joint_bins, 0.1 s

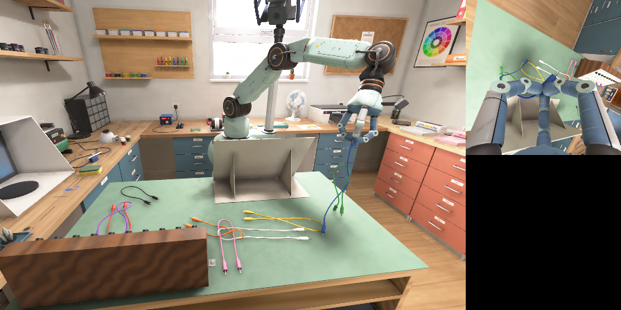R joints -33 41 54 -29 78 135, 603 255 1147, 29 -33 -90, -16 -94 29, 2, tips 0 -10 133, 7 4 129, -7 6 134. Torso joints 307. Base. Camera 1142 -177 1339, -92 12 -38, 13 99 1

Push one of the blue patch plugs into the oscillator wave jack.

128 124 123 129 133 120 0 128 128 128 128 128 128 128 128 128 128 128 128 128
